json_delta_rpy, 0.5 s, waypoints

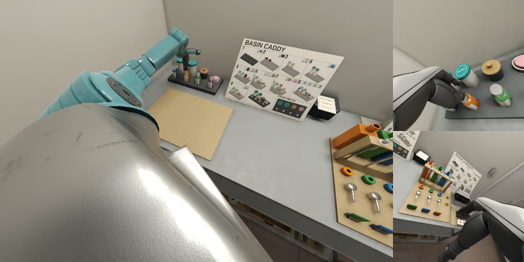R 460 -392 262, 0 -1 -100, 100 0 0, 96, tips 15 -12 123, 21 106 124, 4 106 125. L 477 711 104, 3 1 -100, -53 -84 -3, 3, tips 18 -51 119, 21 -91 128, 5 -48 121. Base. Camera 106 59 537, 32 47 -82, 83 -56 0

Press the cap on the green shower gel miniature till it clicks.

{"right": {"position": {"x": 0.2, "y": 0.4, "z": 0.0}}, "left": {"position": {"x": 8.4, "y": -11.6, "z": 20.9}, "rotation": {"roll": -0.1, "pitch": 0.2, "yaw": 0.0}, "grip": 0.25, "thumb": {"thumb_x": -2.3, "thumb_y": 14.1, "thumb_z": 6.0}, "index": {"index_x": 1.0, "index_y": -9.1, "index_z": -2.0}, "middle": {"middle_x": -1.0, "middle_y": -7.5, "middle_z": 5.1}}, "base": {"forward": -0.1, "left": 0.2, "turn_left": 0.0}}
